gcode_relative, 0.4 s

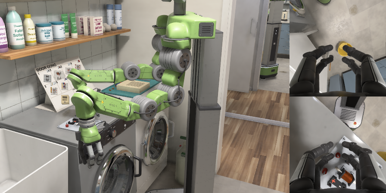R 490 -76 891, -34 -7 -94, -20 98 0, 21, tips 18 -18 146, 18 18 146, -18 18 146, -18 -19 146. L 450 514 949, -5 6 -100, -55 83 8, 24, tips 18 20 147, 18 -20 147, -18 -20 146, -18 20 146. Base. Camera 321 1528 1573, -7 -94 -34, -100 7 0

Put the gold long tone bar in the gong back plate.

T1 G91 G1 X0.3 Y-0.1 Z20.8 A0.0 B0.0 C0.0 S21.0
T2 G91 G1 X0.0 Y0.0 Z0.0 A0.0 B0.0 C0.0 S23.3
